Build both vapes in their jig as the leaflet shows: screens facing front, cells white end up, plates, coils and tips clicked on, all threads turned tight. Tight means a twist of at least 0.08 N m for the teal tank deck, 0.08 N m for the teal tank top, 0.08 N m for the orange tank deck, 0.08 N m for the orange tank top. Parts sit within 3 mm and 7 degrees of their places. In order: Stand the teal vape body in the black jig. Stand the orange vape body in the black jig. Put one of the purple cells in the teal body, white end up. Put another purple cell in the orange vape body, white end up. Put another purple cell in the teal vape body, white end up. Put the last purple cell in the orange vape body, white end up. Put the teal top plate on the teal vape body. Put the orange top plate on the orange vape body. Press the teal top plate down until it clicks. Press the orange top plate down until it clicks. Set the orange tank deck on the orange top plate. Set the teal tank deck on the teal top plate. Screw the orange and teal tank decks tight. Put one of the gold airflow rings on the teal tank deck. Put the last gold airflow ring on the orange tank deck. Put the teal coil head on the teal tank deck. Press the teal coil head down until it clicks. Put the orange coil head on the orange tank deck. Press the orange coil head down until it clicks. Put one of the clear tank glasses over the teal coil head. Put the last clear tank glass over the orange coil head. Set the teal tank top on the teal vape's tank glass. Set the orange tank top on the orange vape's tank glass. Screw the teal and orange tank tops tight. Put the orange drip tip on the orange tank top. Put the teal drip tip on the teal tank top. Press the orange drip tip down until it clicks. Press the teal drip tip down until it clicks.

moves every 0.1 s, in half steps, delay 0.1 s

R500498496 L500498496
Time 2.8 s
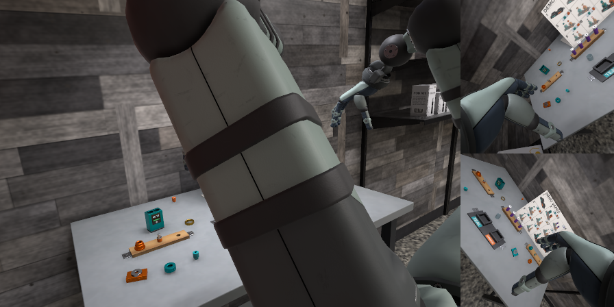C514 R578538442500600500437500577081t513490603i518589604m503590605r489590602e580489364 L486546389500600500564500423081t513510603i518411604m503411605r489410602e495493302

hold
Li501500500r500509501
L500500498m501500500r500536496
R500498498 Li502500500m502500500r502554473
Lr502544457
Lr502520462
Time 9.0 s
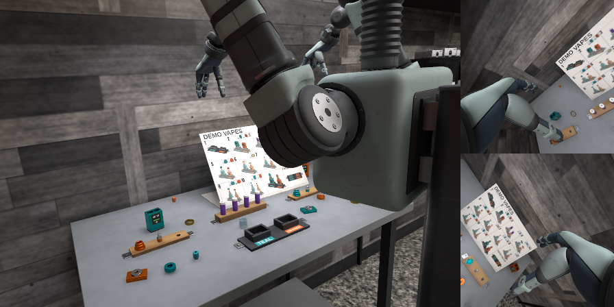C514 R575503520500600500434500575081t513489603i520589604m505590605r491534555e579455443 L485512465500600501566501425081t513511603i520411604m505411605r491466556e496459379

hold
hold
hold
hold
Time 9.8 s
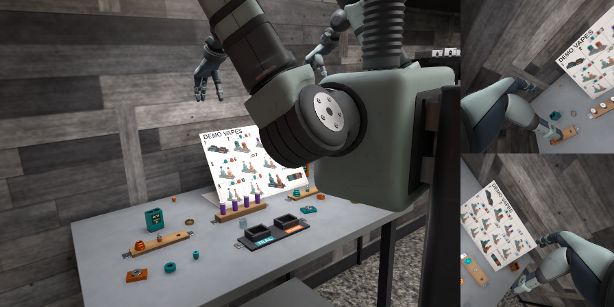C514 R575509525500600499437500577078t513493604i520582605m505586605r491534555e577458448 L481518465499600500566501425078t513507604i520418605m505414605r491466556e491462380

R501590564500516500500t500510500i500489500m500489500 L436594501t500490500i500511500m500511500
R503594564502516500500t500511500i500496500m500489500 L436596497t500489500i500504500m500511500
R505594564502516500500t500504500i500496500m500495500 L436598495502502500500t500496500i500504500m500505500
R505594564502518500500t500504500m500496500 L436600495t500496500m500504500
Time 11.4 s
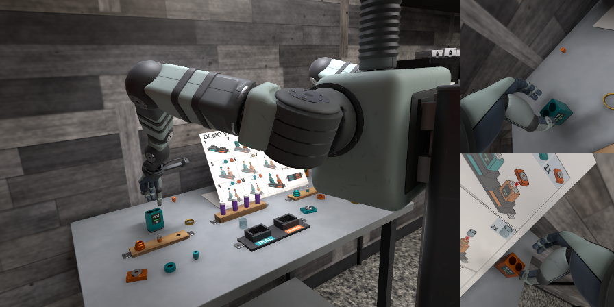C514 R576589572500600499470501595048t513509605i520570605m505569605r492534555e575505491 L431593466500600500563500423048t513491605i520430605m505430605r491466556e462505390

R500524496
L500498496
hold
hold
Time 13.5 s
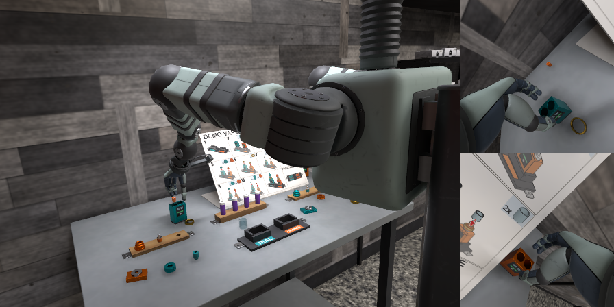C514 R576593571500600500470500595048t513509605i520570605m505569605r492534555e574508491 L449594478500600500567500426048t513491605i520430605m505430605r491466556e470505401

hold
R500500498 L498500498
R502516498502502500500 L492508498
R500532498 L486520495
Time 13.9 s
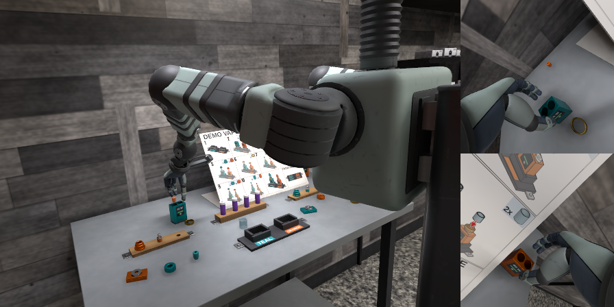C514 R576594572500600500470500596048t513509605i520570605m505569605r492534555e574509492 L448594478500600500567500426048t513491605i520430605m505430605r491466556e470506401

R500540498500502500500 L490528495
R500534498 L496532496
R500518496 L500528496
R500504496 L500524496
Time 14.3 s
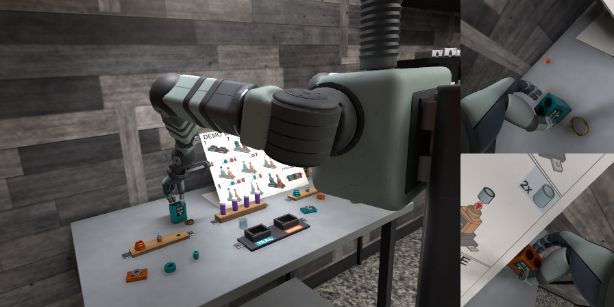C514 R576602572500600500471500596048t513509605i520570605m505569605r492534555e575514493 L447601478500600500567500425048t513491605i520430605m505430605r491466556e469510402

L500514496
hold
hold
hold
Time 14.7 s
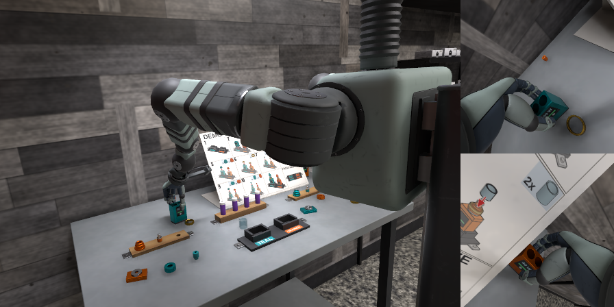C514 R576602572500600500471500596048t513509605i520570605m505569605r492534555e575514493 L447603478500600500567500425048t513491605i520430605m505430605r491466556e469512403

Rt500505500i500497500m500496500 Lt500496500i500503500m500503500
Rt500506500i500495500m500495500 Lt500495500i500505500m500505500
Ri500495500m500495500 Lt500495500i500505500m500505500
Rt500505500i500495500m500495500 L500498496t500496500i500505500m500505500
Rt500504500i500495500m500495500 Lt500496500i500505500m500505500
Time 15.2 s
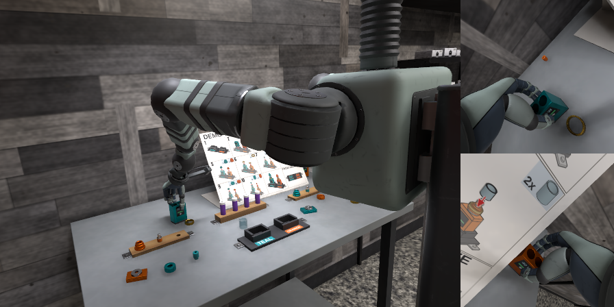C514 R576602572500600500471500596036t513515605i520564605m505563605r492534555e575514493 L447602478500600500567500425037t513486605i520436605m505436605r491466556e469512403

Rt500504500i500495500m500495500 Lt500496500i500505500m500505500
Rt500504500i500495500m500495500 Lt500496500i500505500m500505500
Rt500505500i500495500m500495500 Lt500495500i500505500m500505500
Rt499500500i500495500m500500499 Lt500495500i500505500m500505500
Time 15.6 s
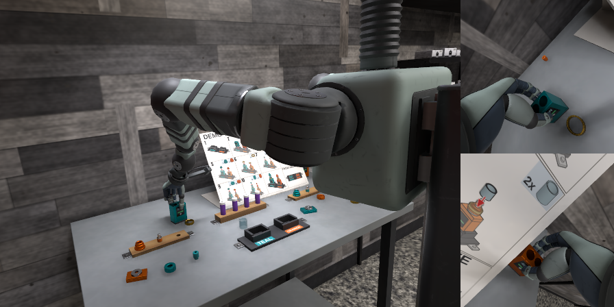C514 R576602572500600500471500596028t513518605i520559606m505559606r492534555e575514493 L447602478500600500567500425028t513482605i520441606m505441605r491466556e469512403

Rt500505499i500498499m500498499 Lt500496499i500502499m500502499
Rt501513497i499495499m500494498r500500498 Lt501489497i499505499m500504498r500500498
Rt502521494i499493498m500491497 Lt501481495i499508498m500508497
R500486496t502521494i499491498m500490497r500500497 L500486496t501480494i499509498m500509497r500500497
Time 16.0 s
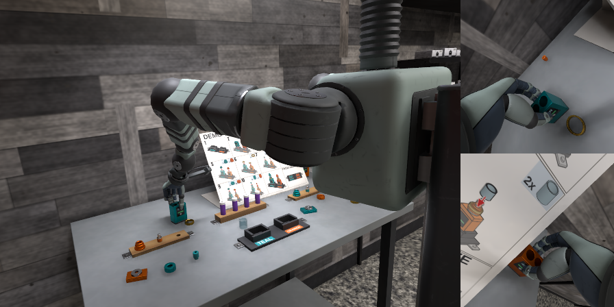C514 R576602572500600500471500596025t513520604i520558605m505558605r492534554e575514493 L447603478500600500567500425025t513480604i520442605m505442605r491466554e469512403

R500464496i499489497m500489497 L500462496t501480494i499511497m499511496
R500434496r500500498 L500444496r500500498
R500406496m499489496r500500498 L500440496r500500498
R500388496r500500498 L500454496500502500500t502480494r500500498
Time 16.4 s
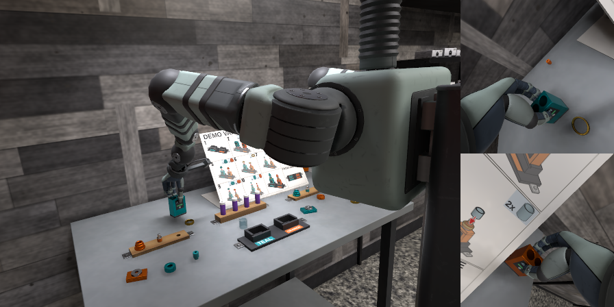C514 R576590572500600500471500596025t513520604i520557605m506558606r492534551e574505491 L447593478500600501567501426025t513480604i520442605m505442605r491466552e469505401

R500378498 L500478496
R500378492r500500498 Lr500500498
R501380482500498500500e502436470
R506396458500492500500e494438462
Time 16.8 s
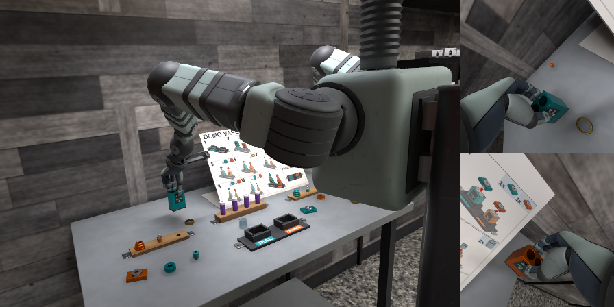C514 R576566570500600500471500596025t513520605i520557605m505557605r492534549e575490485 L447591478500600500566500425025t513480604i520442605m505442605r491466550e469504400

R514420425500486500500r500501498e485438451 Lr500499498
R514452397500480500500
R508480382500474500500
R481500405500468500500
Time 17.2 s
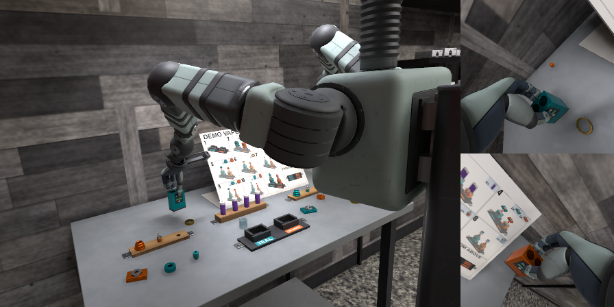C514 R579554552500600501458499591025t513520605i520557605m505557605r492535547e571478474 L447591478500600500566500425025t513480604i520442605m505442605r491465548e469504400

R442514453498464500500r500501499 L500498498r500499499
R430524492498468500500
R448532505498480500500
R476526503500492500500
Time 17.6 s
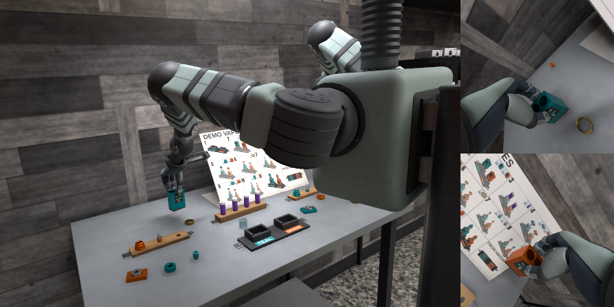C514 R566560547500600500440500580025t513520605i520557605m505557605r492536546e568479473 L447591478500600500566500425025t513480604i520442605m505442605r491464547e470504400

R494510498
R500500494
hold
hold
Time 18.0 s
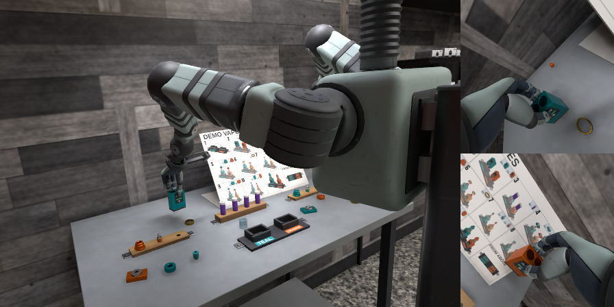C514 R566561547500600501439500579025t513520605i520557605m505557605r492536546e568480474 L447591478500600500566500425025t513480604i520442605m505442605r491464547e469504400

hold
hold
R502500498 L500500498
R502498498
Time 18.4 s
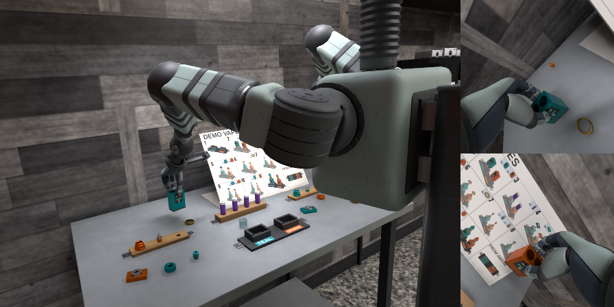C514 R566561547500600500439500579025t513520605i520557605m505557605r492536546e568480474 L447591478500600500566500425025t513480604i520442605m505442605r491464547e470504400

hold
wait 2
B498502495
B492506481
B484512463
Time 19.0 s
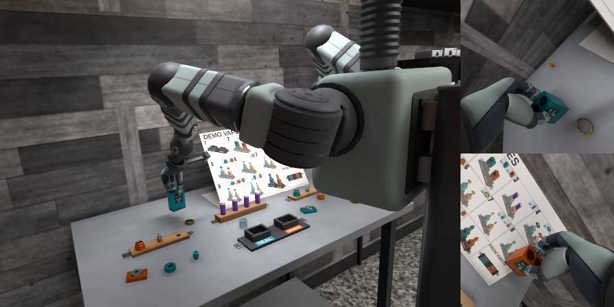C514 R568561547500600500440500580025t513520605i520557605m505557605r492536546e570480472 L447591479500600500565500424025t513480604i520442605m505442605r491464547e470504401

B479517449
B477518445
B480516452
B486510468
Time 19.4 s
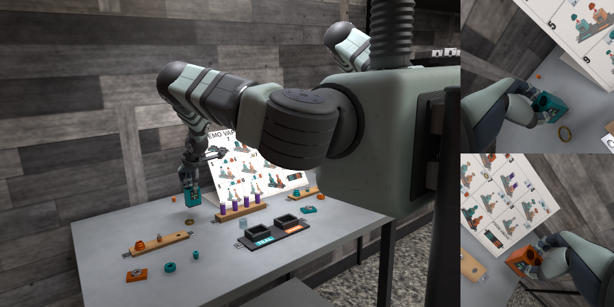C514 R593560534500600501452499588025t513520605i520557605m505557605r492536546e584480461 L464590484500600500554501416025t513480604i520442605m505442605r491464547e475504405

hold
hold
hold
hold
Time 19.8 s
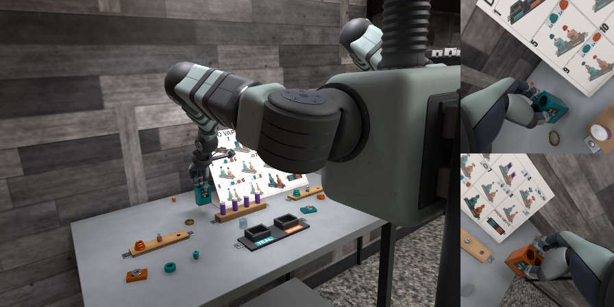C514 R598562532500600500455500590025t513520605i520557605m505557605r492536546e586481460 L468592487500600500551500414025t513480604i520442605m505442605r491464547e476504406

hold
hold
hold
hold
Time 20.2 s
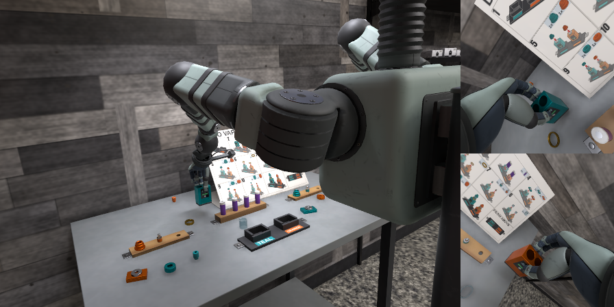C514 R599560531500600501456499590025t513520605i520557605m505557605r492536546e586480459 L468591486500600500551500414025t513480604i520442605m505442605r491464547e476504406

hold
hold
R495506482500488500500 L502474496
R486514461500474500500 L505448490
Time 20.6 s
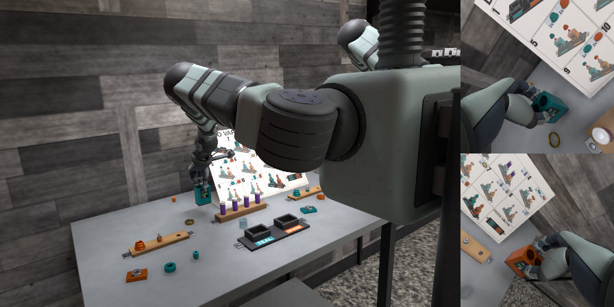C514 R599561532500600500455500589025t513520605i520557605m505557605r492536546e587481459 L468591486500600500551500414025t513480604i520442605m505442605r491464547e476503406

R477526443500458500500 L521428473
R472534428500444500500 L543430452
R468542420500436500500 L564462433
R466544418500434500500e521510515 L579502418
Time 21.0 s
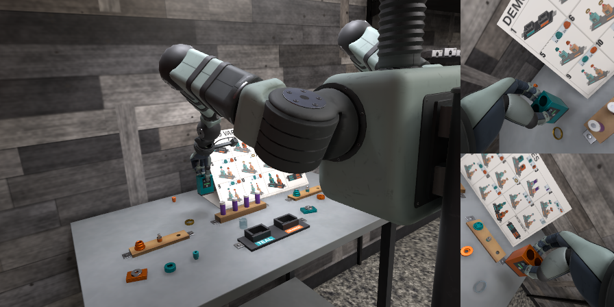C514 R593568519501600500428500569025t513520605i520557605m505557605r492536546e588482461 L474578480500600501551501414025t513480604i520442605m505442605r491464547e475491399

R464546418500434500500e535500514 L583526410498498500500
R464544418500432502500e535498512 L585530410
R464544416500432500500e525504513 L585534410
R464544418500434500500e507514512 L583534412
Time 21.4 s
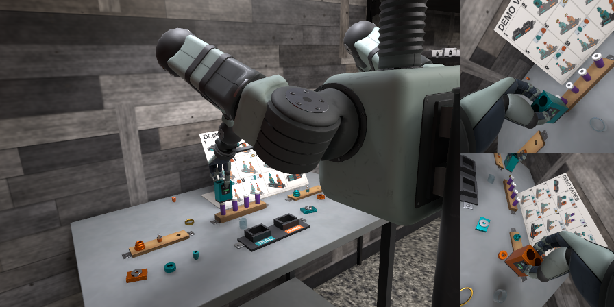C514 R586578503500600500404500527025t513520605i520557605m505557605r492536546e594482464 L492583462500600500551500414025t513480604i520442605m505442605r491464547e478489399

R464542422500436500500e487524511 L579532414500500500500
R468538426500440500500e481526509 L572530420
R475528443500454500500e490516505 L557522439500498500500
R484518459500468500500e494510504 L540516458
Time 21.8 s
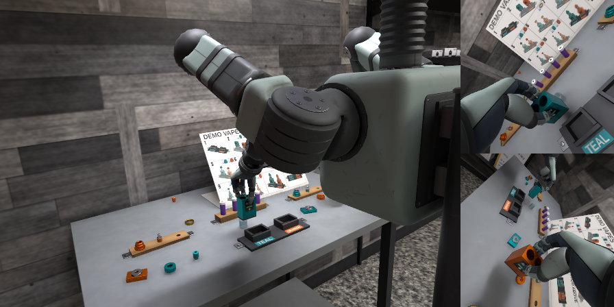C514 R579587487500600500401500483025t513520605i520557605m505557605r492536546e591486465 L508590445500600500551500414025t513480604i520442605m505442605r491464547e488490407

R493508478500484500500 L521506477
R497502490
Lt501480494i498512496
hold
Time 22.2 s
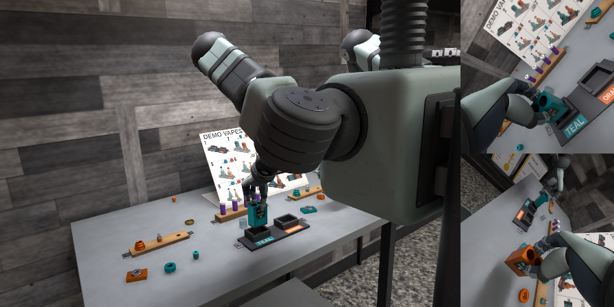C514 R578589483500600500404500473025t513520605i520557605m505557605r492536546e591486465 L512591442500600500552500415025t513480604i520442605m505442605r491464547e491490410

hold
hold
L500498496
R500496496
R500496496 L500498496
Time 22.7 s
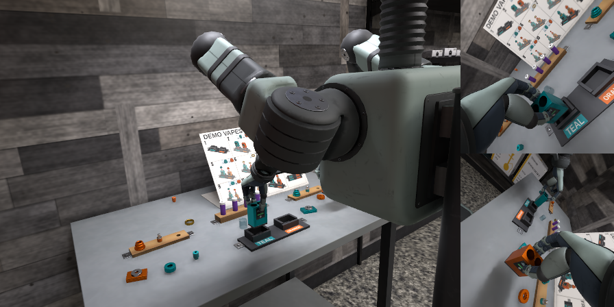C514 R578589484500600500404500473025t513520605i520557605m505557605r492536546e591486465 L512591442500600500552500415025t513480604i519443605m505443605r491464547e491490410

hold
hold
L498510496498502498500
L496518498
L496516498
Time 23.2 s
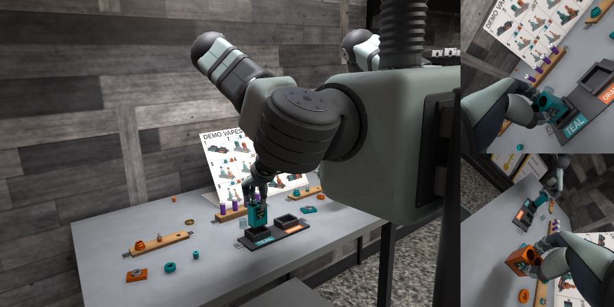C514 R578588483500600500404500473025t513520605i520557605m505557605r492536546e591486465 L512593442501600499551499414025t513480604i519443605m505443605r491464547e490492410

L498508498
L502506496
L502508496
L500518496t500480494i500511497m501510497
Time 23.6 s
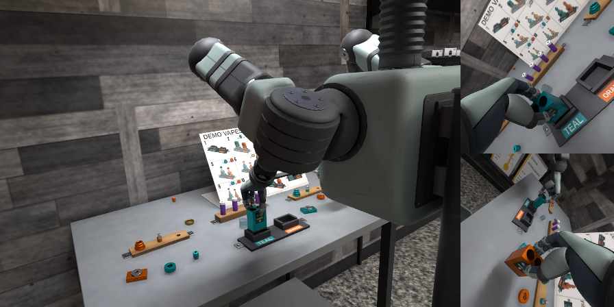C514 R578588483500600500404500473025t513520605i520557605m505557605r492536546e591486465 L512595442501600499551499414025t513480604i519443605m505443605r491464547e490493411

L500524496e488526507
L500524496e490528507
L502522496e496522508
L500512496
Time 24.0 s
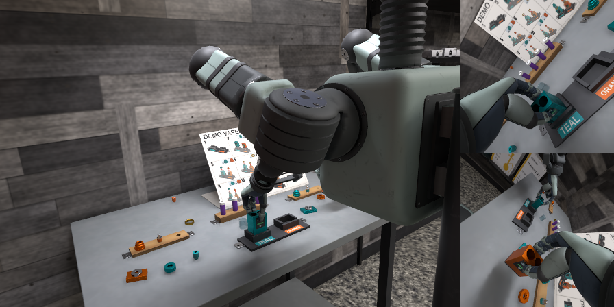C514 R578589483500600500404500473025t513520605i520557605m505557605r492536546e591486465 L511600442501600499551499414025t512480604i520443605m506443605r491464547e490498413

hold
hold
hold
Lt502480494i498511497m499510496
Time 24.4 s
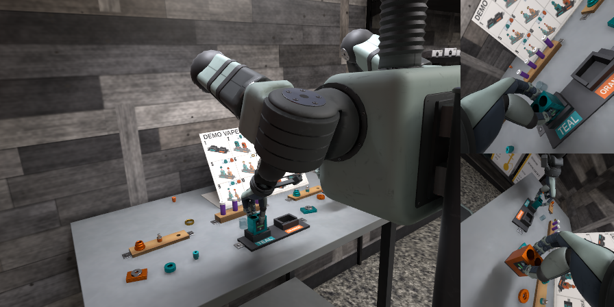C514 R578588483500600500404500473025t513520605i520557605m505557605r492536546e591486465 L511601442501600499551499414025t512480604i520443605m506443605r491464547e490499413

Re532488504
R500498498e564476503 L502500496
Re580474502
Re582480502
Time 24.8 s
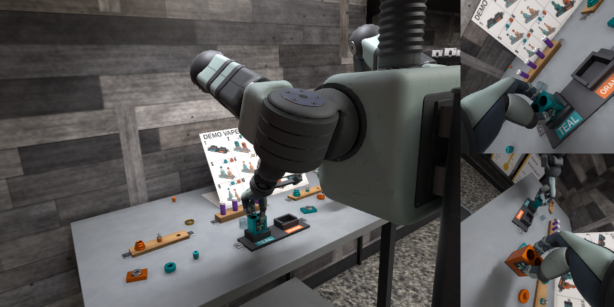C514 R578589483500600500404500473025t513520605i520557605m505557605r492536546e601482465 L512601442501600499551499414025t513480604i519443605m506443605r491464547e490499413

R500496498e584488501
Re584496501
Re582504500
Re580512500
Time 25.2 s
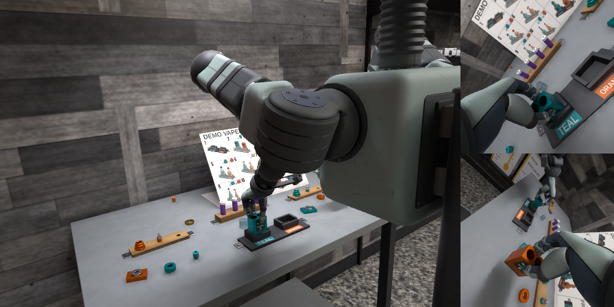C514 R578589483499600500404499473025t513520605i520557605m505557605r492536546e619481465 L512601442501600499551499414025t513480604i519443605m506443605r491464547e490499413

Re578520500
Re574528500
Re574534498
Re568542500
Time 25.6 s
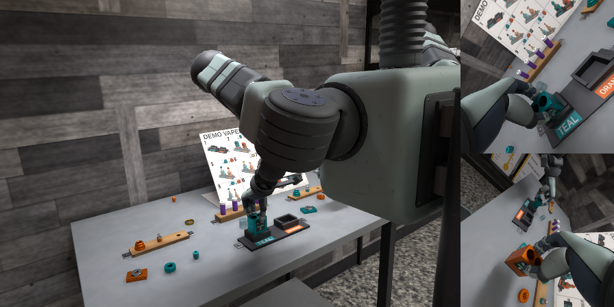C514 R577589483499600500404499473025t513520605i520557605m505557605r492536546e636486465 L512601442501600499551499414025t513480604i519443605m506443605r491464547e490499413

R500496496500502498500e556542499 Lt502485496i499508498m499508497
R489496489500512498500e534528500 Lt501495499i500503499m500503499
R473496479500526500500 Lt500501500i500499500m501500500
R454496467500540500500 Lm500499500
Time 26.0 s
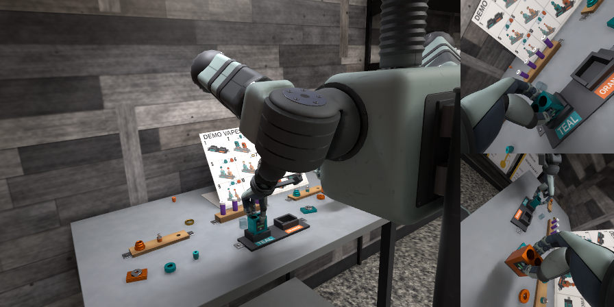C514 R575588482500600500402500481025t513520605i520557605m505557605r492536546e644492465 L512601442501600499551499414027t513481605i519442605m506442605r491464547e490499413

R438498457500554500500 Lt500501500i500499500m500499500
R431498450500560500500 Lm500499500
R427496448500564500500 L498496498t500503500i500497500m500497500
R427496450500564500500 L498478498t500506500i500493500m500493500r500501502
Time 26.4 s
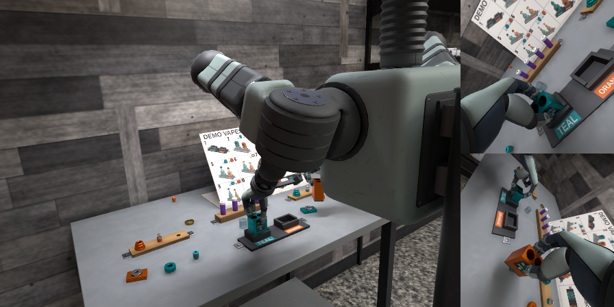C514 R562588473501600499403501523025t513520605i520557605m505557605r492536546e635490467 L512601442501600499551499414030t513482605i519440605m506440605r491464547e490499413

R429496450500564500500 L498458496500502500500t500505500r500502505
R432496452500558502500 L494438494500506500500i500497500m499497500r500502506
R436496455502552502500 L488424491500510500500r500501505
R440498457500550502500 L479426485500518500500r500500504
